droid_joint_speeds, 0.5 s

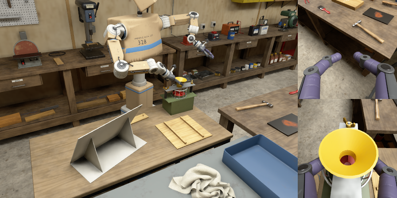R joints 50 28 -71 102 -38 -21 152, 407 14 223, 29 73 -62, 93 -37 1, 46, tips 0 -30 146, 0 32 146. L joints 108 73 -126 135 -58 -63 -108, 422 451 318, 76 31 -57, 38 -93 0, 23, tips 0 20 146, 0 -19 146. Torso joints 732. Base. Camera 1235 -1243 924, -58 65 -49, 74 67 1

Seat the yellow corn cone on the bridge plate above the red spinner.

[-0.08, 0.05, 0.01, 0.00, 0.12, 0.07, -0.10, 0.76, 0.000, 0.000, 0.000, 0.000, 0.000, 0.000, 0.00, 0.00, 0.00, 0.00, 0.01, 0.00, -0.01, 0.82, 0.000, 0.000, 0.000, 0.000, 0.000, 0.000, 0.000, 0.000, 0.000, 0.000]
